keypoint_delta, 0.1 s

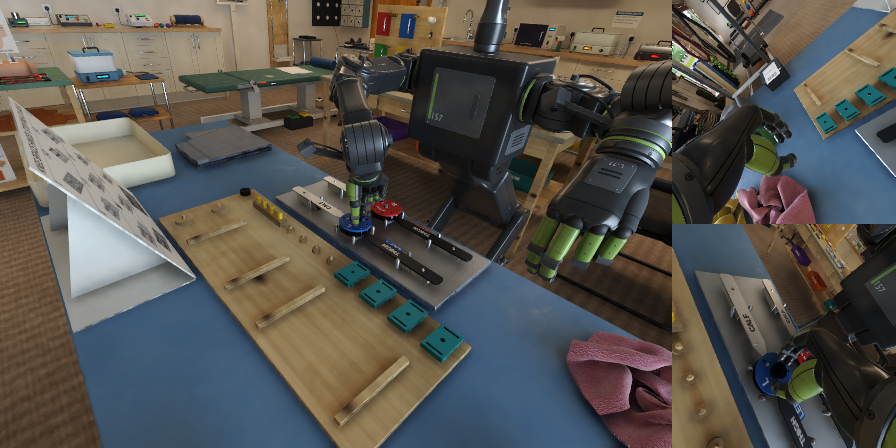R 62 377 620, 1 100 0, 22 0 97, 32, tips 14 23 124, 23 70 125, 6 70 125, -10 41 64, -21 39 58. L 280 259 328, 1 100 -1, 75 0 66, 24, tips 15 -27 125, 24 -67 125, 6 -67 125, -10 -40 66, -21 -39 60. Base. Camera 440, 2 55 84, 100 -4 0

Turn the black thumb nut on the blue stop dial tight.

R500500500524500498472499506t500500500i500500500m500499500r500500501l501500501 L500501500503499503496499497t500501500i500500499m500500500r500501500l501500500
